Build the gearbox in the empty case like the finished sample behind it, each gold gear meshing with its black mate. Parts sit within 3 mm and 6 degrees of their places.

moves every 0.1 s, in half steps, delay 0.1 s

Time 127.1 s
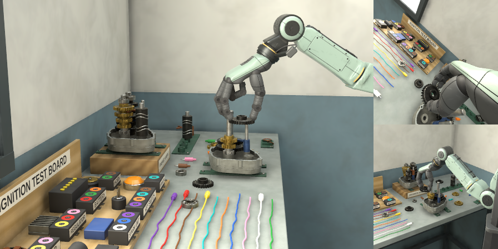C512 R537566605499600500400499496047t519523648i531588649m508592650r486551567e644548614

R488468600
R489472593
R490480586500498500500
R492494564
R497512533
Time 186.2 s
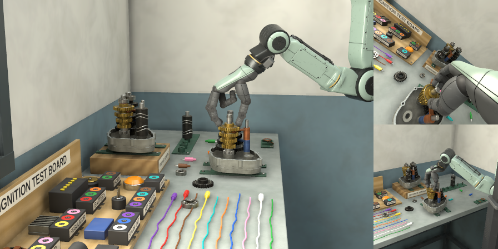C512 R531575623501600500402501518037t519530648i530586650m507586649r487551567e633553651

R500502500t500487501i500510501m501510501r500496509
Rt500484501i500510500m501511501r500498508
Rt500485501i500510500m501510501r500500506
Rt500495500i500504500m500503500r500501503
Rt500501500i501500500m500499500
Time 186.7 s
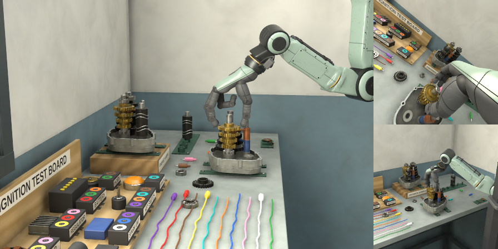C512 R531576623501600500402501518064t520515649i531597650m509598650r487548579e634553651

Rt500502500i500498500
hold
hold
R500484500t500499500i500501500m500501500
R500466500i500501500
R500448498
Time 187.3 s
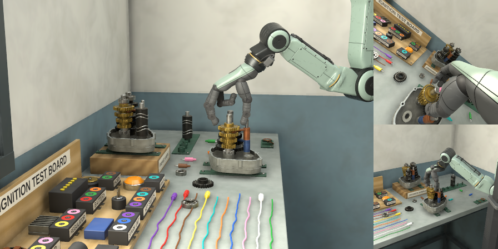C512 R531573623501600500402501518061t520516649i531596650m508596650r487548579e633553651

R495444492500498500500
R478486469500492500500
R464540446500488500500
R458566435500486500500
R457572433500486500500
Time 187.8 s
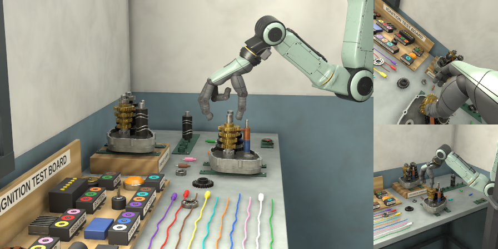C512 R525571615501600500401501512062t520515649i531597650m508597650r487548580e626552647

R458570435498486502500
R460570435498486502500
R460572437498486504500
R462572440498488504500
R473566458498492502500
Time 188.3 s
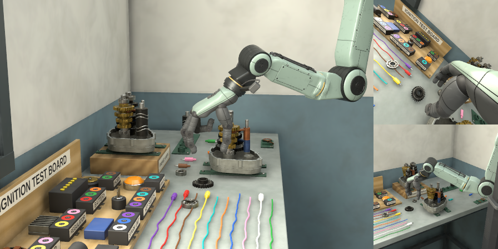C512 R514590597500600501400500499062t520515649i531597650m508597650r487548580e618551643

R486556477
R495534492498498502500
R500512500
hold
hold
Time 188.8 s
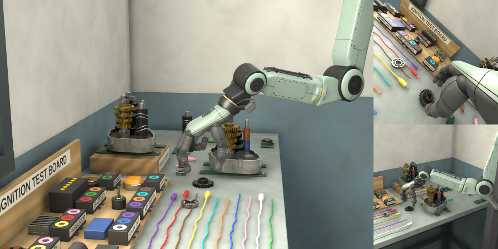C512 R511600593499600500400500496062t520515649i531597650m508597650r487548580e616551641

R502516500
R502530502
R502536502
R500534500
R500526500
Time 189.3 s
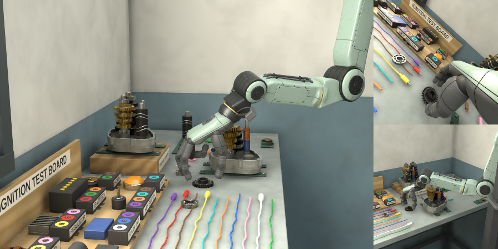C512 R511606593500600500400500496062t520515649i531597650m508597650r487548580e616551641

R500518500
hold
hold
hold
R500502500t500502500i500498500m500498500
Rt500505500i500495500m500495500
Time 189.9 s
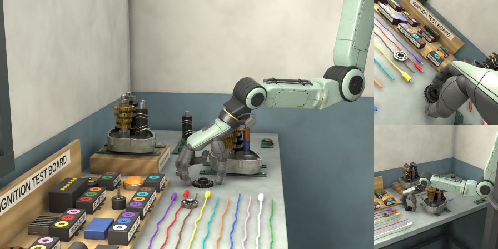C512 R511609593499600500400499496063t520515649i531597650m508597650r487548580e616551641

Rm500495500
Rt500505500i500495500m500495500
Rt500505500i500495500m500495500
Ri500495500m500495500
Rt500500499i500499500m500500499
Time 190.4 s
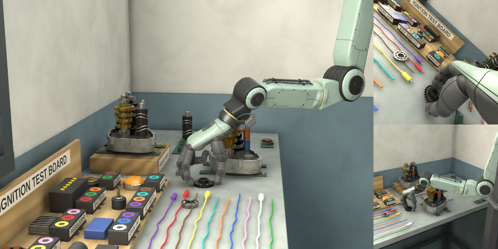C512 R511609593500600500400500496053t519518649i531590650m508590650r487548580e616551641

Rt501519497i499493499m500492498r500500499
Rt503538490i498483496m499483494r500500496
Rt505552483i498476494m499476492
Rt505548483r500500496
Rt504539485i498483495m500480492r500500497
Rt504540485m499479492r500500497
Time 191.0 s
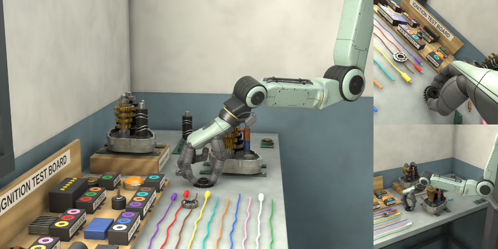C512 R511608593499600500400499496036t521529647i531582649m508586649r487549575e616551641

Rt504540484r500500497
Rr500501497
R500508502
R500496502r500501497
R500478502
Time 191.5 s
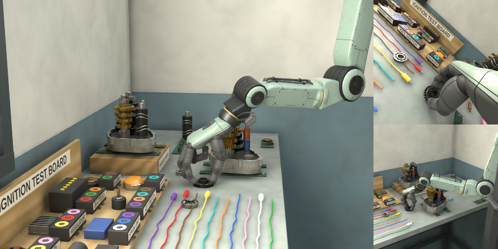C512 R511608593499600500400499496036t521530647i530583649m507586649r487550571e616551641

R500448500
R502422502r500501498
R501406508500502500500
R499400520
R499408544
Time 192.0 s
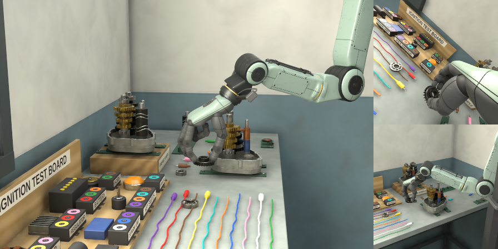C512 R511590594499600500400499497035t521530648i530583649m507586649r487551567e616551641

R498422566500502498500
R502436584
R508446594500502500500
R522450593500504500500
R538450586
